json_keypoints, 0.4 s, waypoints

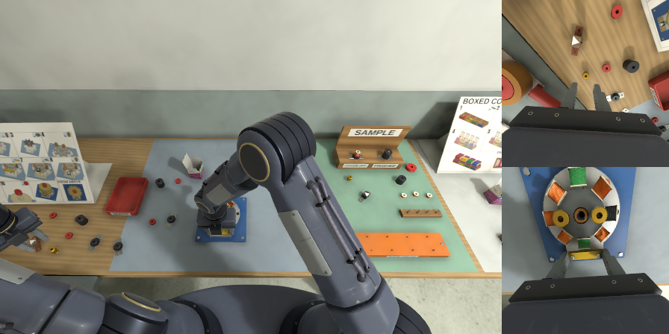R 367 103 835, 0 0 -100, 0 -100 0, 63. L 307 634 891, 0 0 -100, 77 -64 0, 30. Base. Head 0 52. Camera 47 3 1591, 61 0 -79, 0 -100 0
{"right": {"points": [367.1, 102.9, 955.3, 367.0, 144.6, 835.3, 367.5, 61.3, 835.3]}, "left": {"points": [307.0, 634.0, 1010.9, 326.4, 618.2, 890.9, 287.8, 650.6, 891.0]}, "base": [0.0, 0.0, 0.000], "head": [0.001, 0.908]}

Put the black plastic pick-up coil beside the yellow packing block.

{"right": {"points": [366.3, 102.9, 955.7, 366.4, 152.0, 835.6, 366.9, 53.7, 835.7]}, "left": {"points": [306.9, 633.9, 1011.1, 326.3, 618.1, 891.0, 287.7, 650.6, 891.1]}, "base": [-0.1, -0.1, 0.000]}
